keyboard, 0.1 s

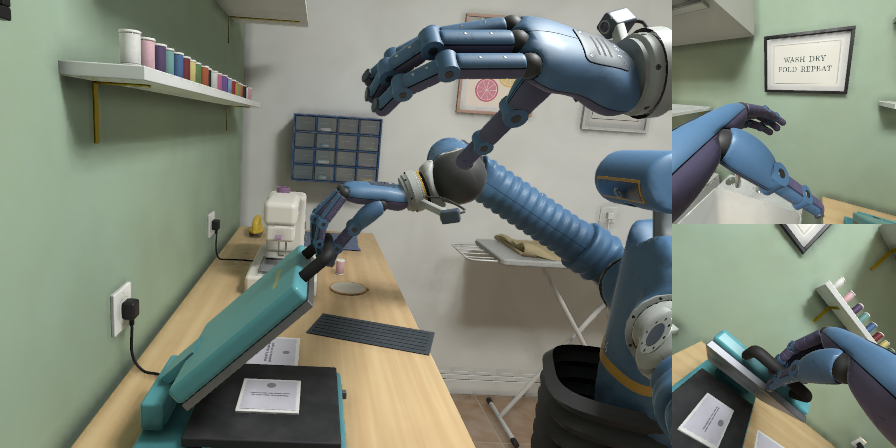R 0 199 748, -52 86 -1, -86 -52 -3, 2, tips 13 32 146, 24 50 143, 6 47 142, -11 55 139. L 79 -3 434, -72 54 44, 68 43 59, 116, tips 15 27 139, 23 -111 142, 6 -111 142, -11 -111 137. Camera 508, 1 20 98, 100 -6 0

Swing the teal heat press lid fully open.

R> a16 r14 s1 j1 x2 L> s1
